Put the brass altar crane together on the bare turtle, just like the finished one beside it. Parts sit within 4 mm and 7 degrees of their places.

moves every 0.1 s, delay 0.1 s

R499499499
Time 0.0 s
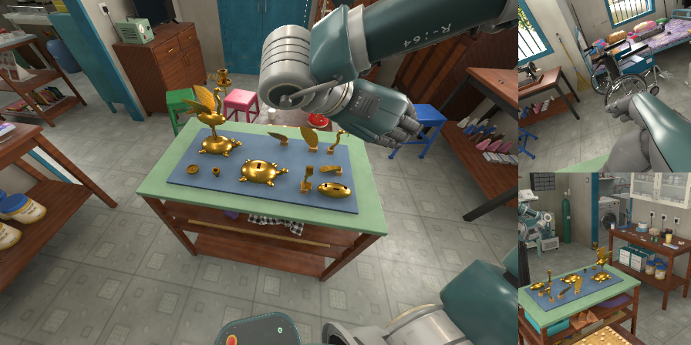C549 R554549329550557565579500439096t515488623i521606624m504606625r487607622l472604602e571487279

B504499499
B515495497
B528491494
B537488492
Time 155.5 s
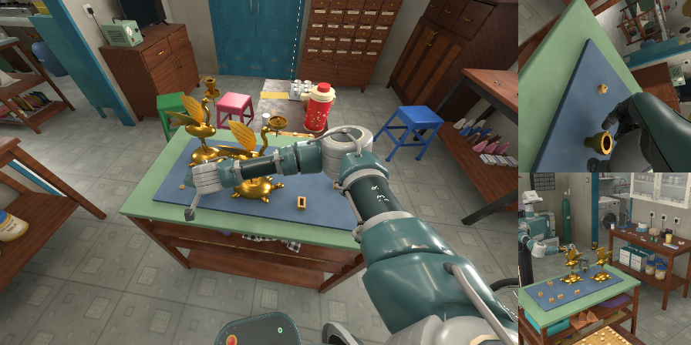C549 R451636349518591537410500543027t515518625i515576626m506544574r490540566l479540560e545569322

Ri500493500
Rt500506500i500493500
Rt500505500i500493500
Rt500505500i500493500
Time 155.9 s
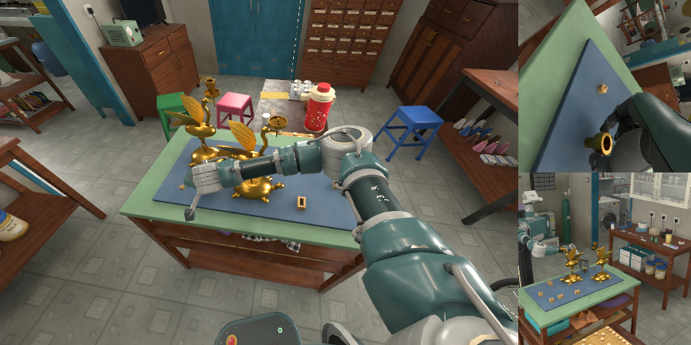C549 R451636349518591537410500543016t515525625i516568626m506543574r490540566l479540560e545569322

Rt500502500
Rt501506498i501492497
Rt501513496i502486495m500500497r500500497l500500498
Rt502519494i503482493
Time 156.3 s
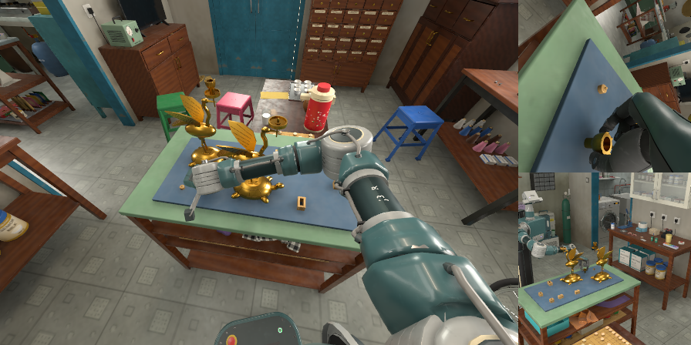C549 R451636349518591537410500543013t515526625i516564626m506543574r490540566l479540559e545569322

R499497499i502484495m500500497r500500497l501500497
R500484498m500500497r500500497
R502469496t501518495m500500497r500500497l501501498
R507457491m500500497l500500498
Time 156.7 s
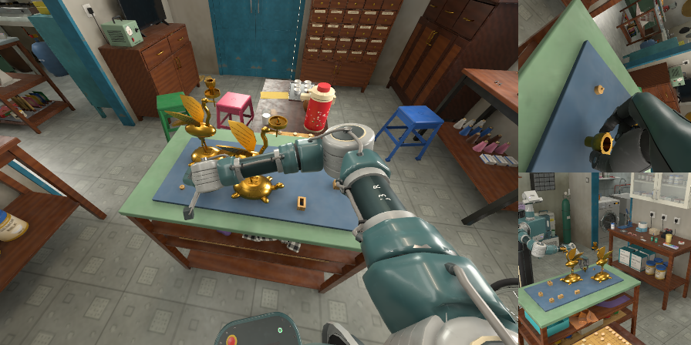C549 R451632349518591538410500543012t516527624i515564625m506544570r490540562l479540556e545568322

R512450485m500500497r500500497l500500498e516471501
R514447482e516467500
R514447481m500500497r500501497l500501498
R514448481
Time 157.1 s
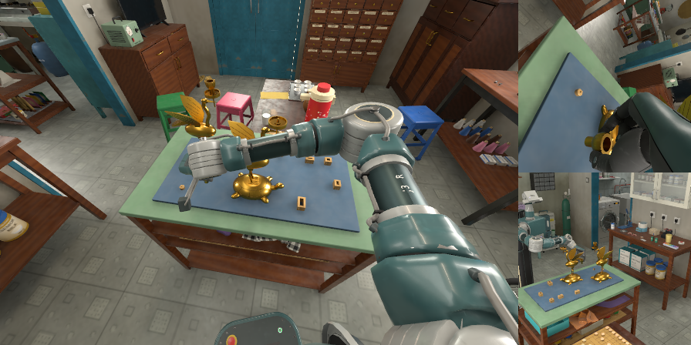C549 R456611343517591538409500542012t516527624i515564625m506544567r490540559l479540554e551557323

R515448482m500500497l500501498e514468495
R515448483e516468494
R516448485t500518495m500501498r499501499l500501498e517469492
R519448489
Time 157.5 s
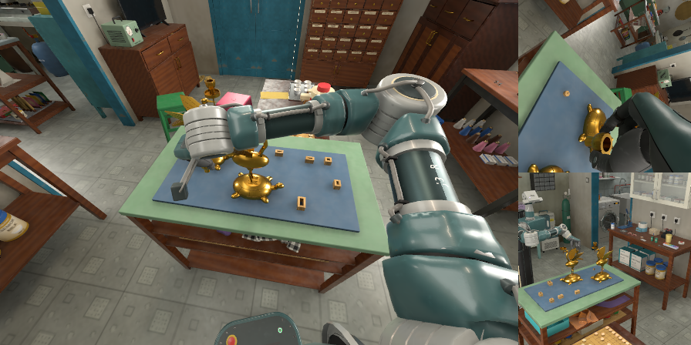C549 R463590337517591538409500542012t516527624i515564625m506544564r490541557l478541552e558544321

R522449494501500500500
R527451500r500501499
R531455506
R536460512
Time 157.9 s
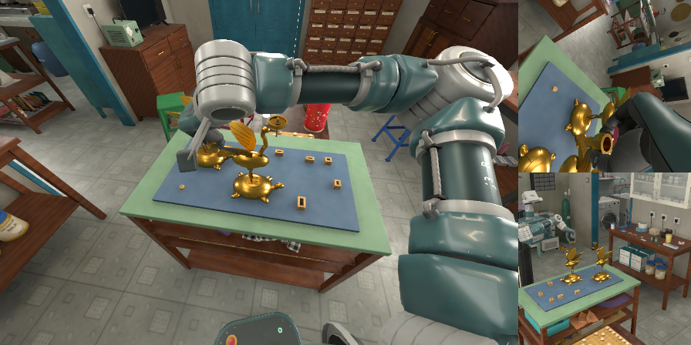C549 R473569335517591539409499542012t515527624i515564625m506545563r490542556l478542551e567534316

R540467515e537495480
R545474517e539500478
R547479519501500500500e539506477
R548484520e536510477
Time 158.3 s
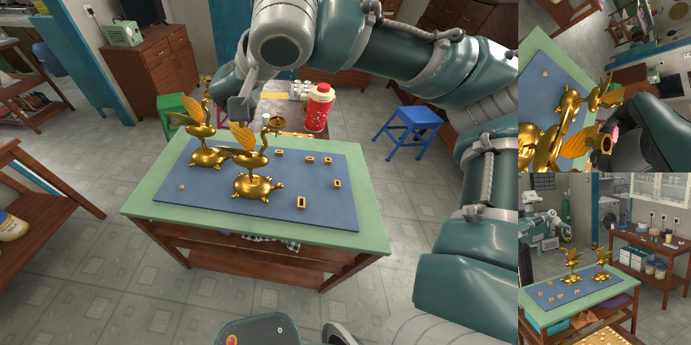C549 R491556342517591539409499542012t515527624i515564625m506545563r490542556l478542551e582532308

R546488519e531511478
R535499514e523512483
R521510508e516511488
R508510503
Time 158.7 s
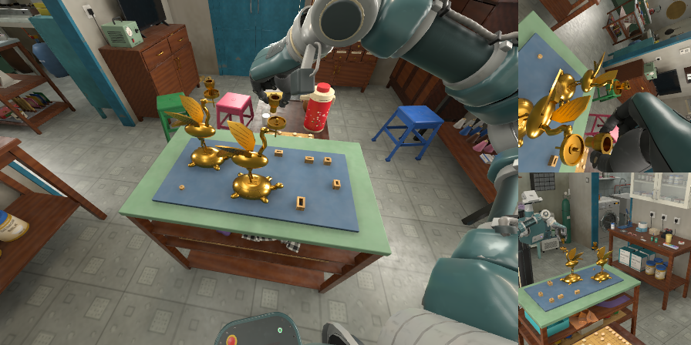C549 R507553349517590539409498542012t515527624i515564625m506545563r490542556l478542551e595536299

hold
R499500498
hold
hold
R499499499
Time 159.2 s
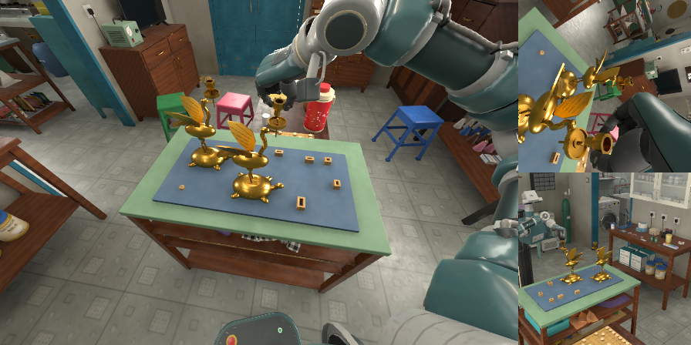C549 R510556350517590539409499542012t515527624i515564625m506545563r490542556l478542551e597537297

R499499499500500499500
R499499500499500498500
R499500500497500497500
R499501501497500497500
R499501501497500497500
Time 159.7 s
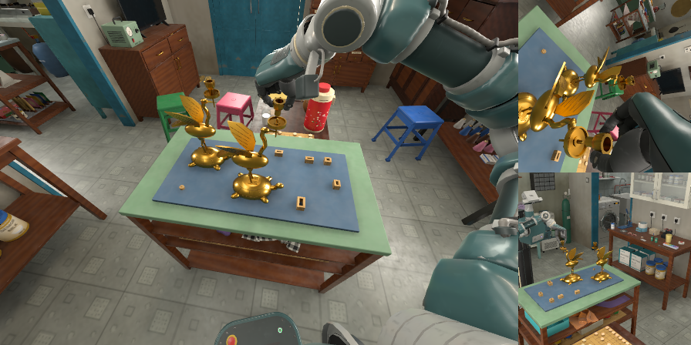C549 R510556350519591537409502542012t515527624i515564625m506545563r490542556l478542551e596537298

hold
R499501499
R499503499
R499504499
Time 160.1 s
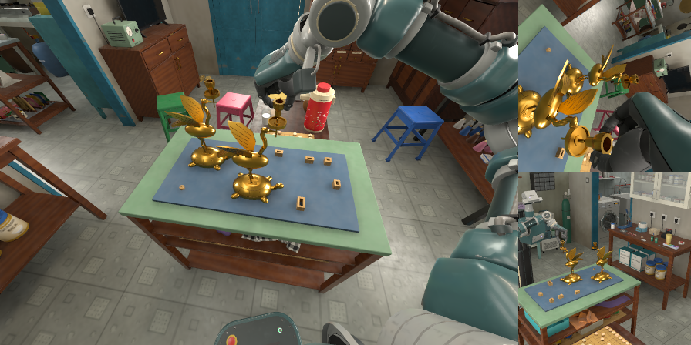C549 R510556351521591535409505542012t515527624i515564625m506545563r490542556l478542551e595536299

R499504498
R499505498
R499505499
R499505499
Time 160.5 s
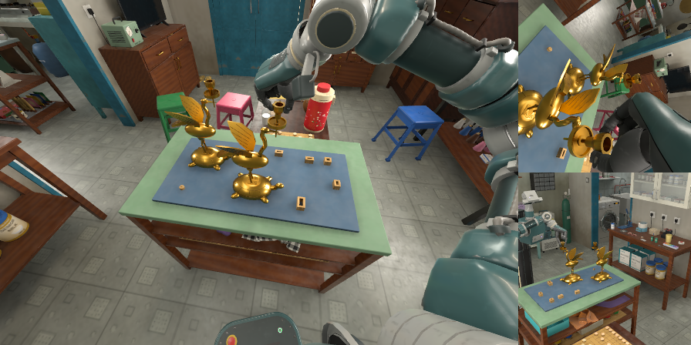C549 R510559351521591535409505542012t515527624i515564625m506545563r490542556l478542551e595537299

R499504498
R499504498
R499504499
R499504499
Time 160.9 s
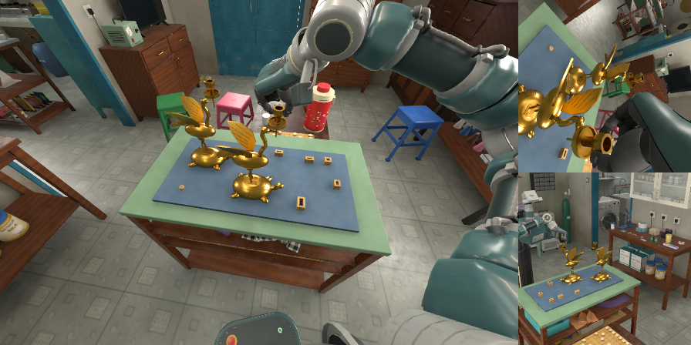C549 R510561351521591535409505542012t515527624i515564625m506545563r490542556l478542551e595538299

hold
R498501498
hold
hold
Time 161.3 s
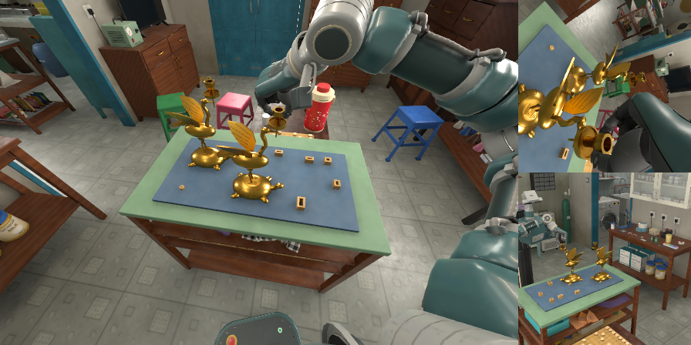C549 R510562351521591535409505542012t514527624i515564625m506545563r490542556l478542551e595539299

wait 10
R499499499
Rt503517495r500501500
hold
hold
R499500498
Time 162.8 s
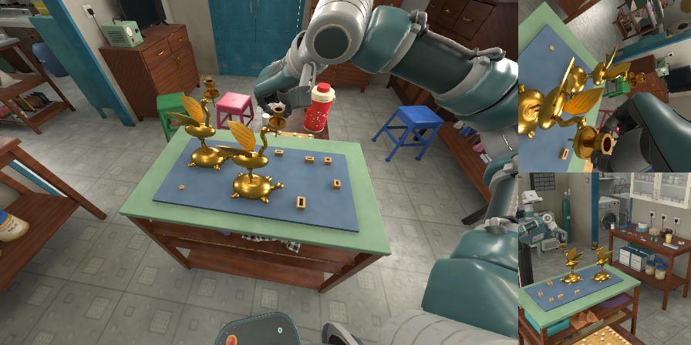C549 R510562351521591535409505542012t514527624i515564625m506545563r490543556l478542551e595539299

Rt501510498i501491498
Rt500501500i500499500
Rt500499500i500501500
Rt500499500i500501500
Rt500498500i500502500
Rt500498500i500503500
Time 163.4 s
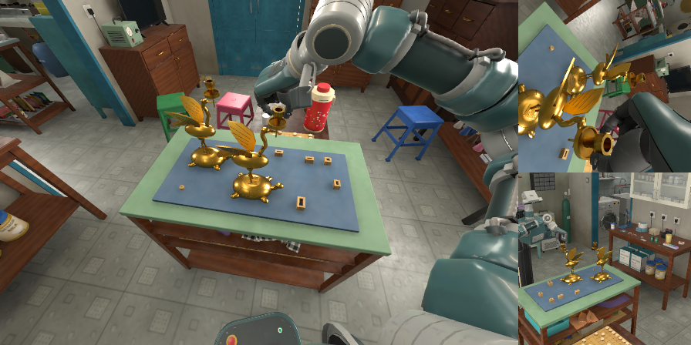C549 R510562351521591535409505542016t514525624i515566626m506545563r490543556l478542551e595539299

Rt500492500i500508500m500500502r500499502l500499501
Rt501490500i500511500m500499507r500498506l501498505
Rt501492500m500499509r500499504l500498504
Rt501497500m500499508r500497504l501498504
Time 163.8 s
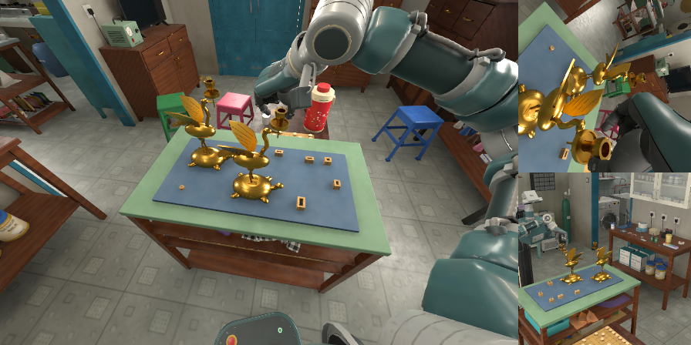C549 R510562351521591535409505542028t514517625i515575626m506544567r490541560l478540554e596539299

Rm500500505r500498504l500499504
hold
hold
Rm500500501r500500502l501500502
Rr500501501
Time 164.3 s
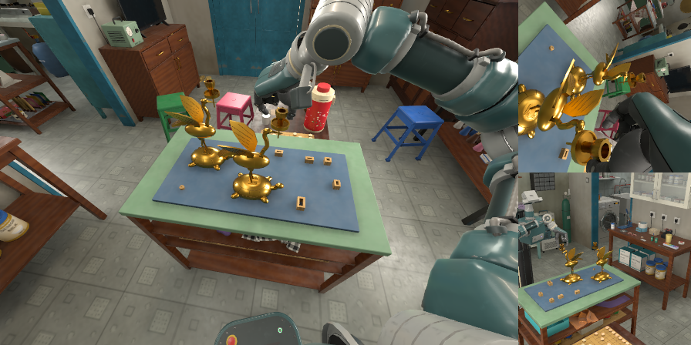C549 R510562351521591535409505542030t515516625i515578626m506544573r490539564l478539558e596539299

Rr500501501
R498495497r500501501
R496486493
R493475489
R490465485
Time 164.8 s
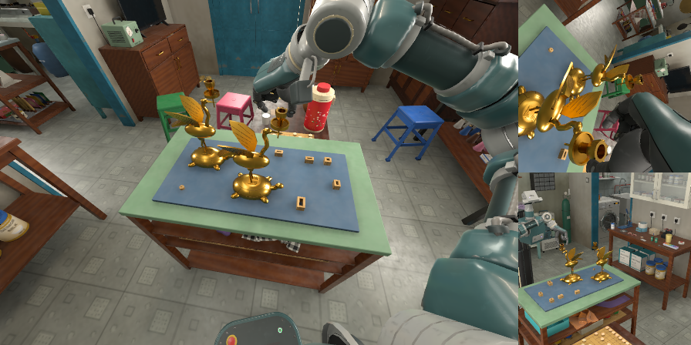C549 R509558349521591535409505542030t515516625i515578626m506544574r490540566l479539560e595538299

R489459483
R489456482
R490458483e487476501
R491464485e489478499
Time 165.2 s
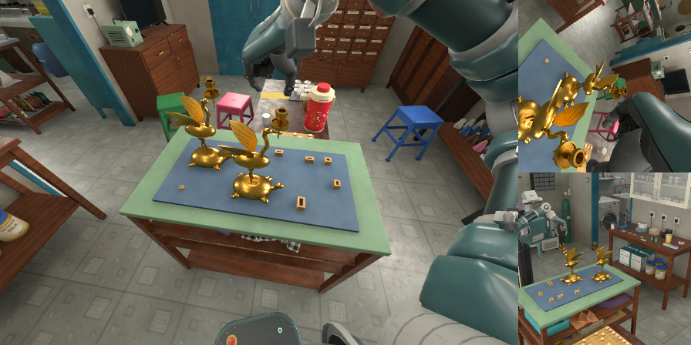C549 R505541343521591535409505542030t515516625i515578626m506544574r490540566l479539560e590530301

R493475488
R496487493
hold
hold
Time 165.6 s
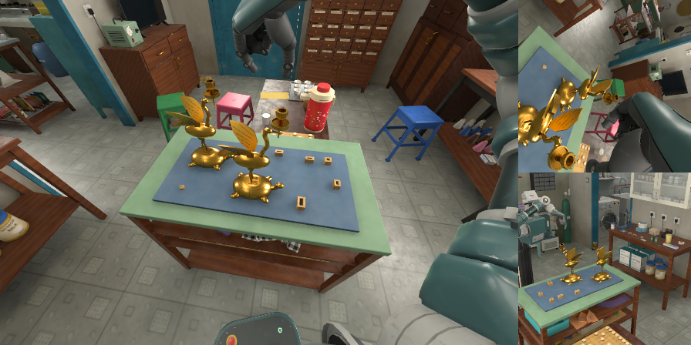C549 R503532339521591535409505542030t515516625i515578626m506544574r490540566l479539560e586523301

hold
hold
hold
R499500499
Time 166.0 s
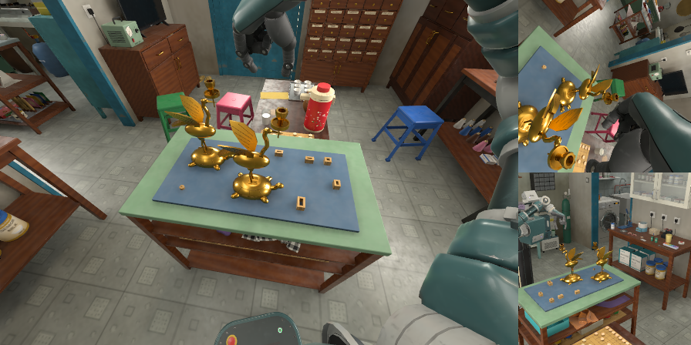C549 R503532339521591535409505542030t515516625i515578626m506544574r490540566l479539560e586523301

hold
hold
hold
hold
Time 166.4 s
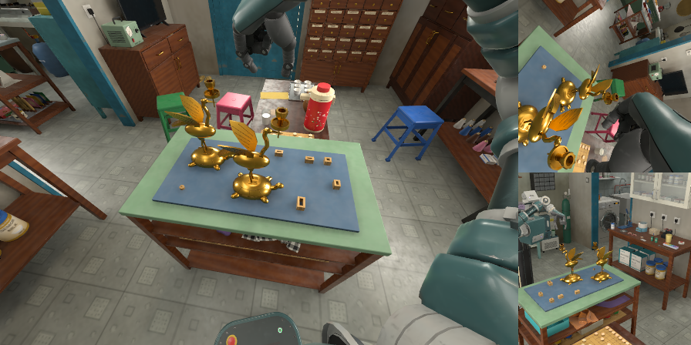C549 R503532339521591535409505542030t515516625i515578626m506544574r490540566l479539560e586523301

done
